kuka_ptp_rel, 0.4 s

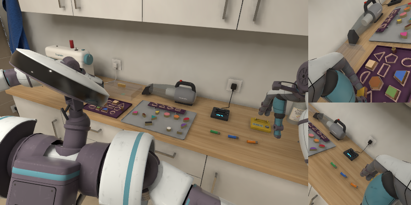R joints -29 68 113 117 99 -98 6, 384 -633 234, 0 0 -100, 100 0 0, 119, tips 21 -14 152, 30 130 154, 6 130 155. L joints 138 61 -94 107 97 -57 2, 758 217 55, 1 -1 -100, -71 70 -1, 6, tips 21 -39 153, 24 -76 154, 9 -56 78. Torso joints 278. Base. Camera -274 -297 623, 87 13 -48, 16 -99 3

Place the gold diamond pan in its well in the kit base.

R: PTP_REL {A1 0.03, A2 0.04, A3 0.12, A4 0.00, A5 0.04, A6 -0.10, A7 0.05}
L: PTP_REL {A1 0.28, A2 0.14, A3 -1.44, A4 0.17, A5 -0.19, A6 1.21, A7 -0.12}
L: GRIP(0.0)
